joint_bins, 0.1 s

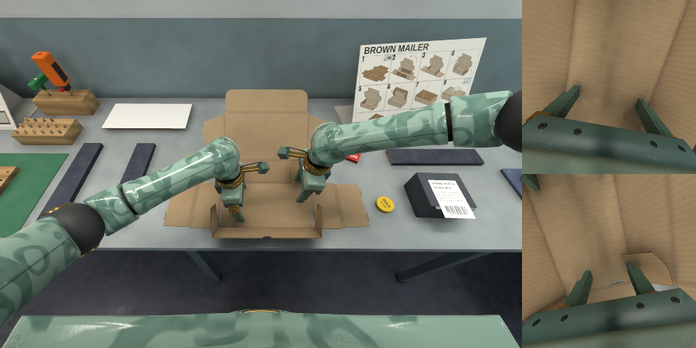R joints 90 26 -122 91 99 -53 -9, 463 -113 42, 5 17 -98, 100 -1 5, 61. L joints 47 19 -66 88 81 -102 -1, 434 58 16, 0 -14 -99, -100 0 0, 99. Torso joints 375. Base. Head 0 55. Camera 123 1 601, 57 0 -82, 0 -100 0

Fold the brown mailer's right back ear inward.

128 144 132 135 134 131 113 141 128 128 128 128 128 128 128 232 128 128 128 128 128 128
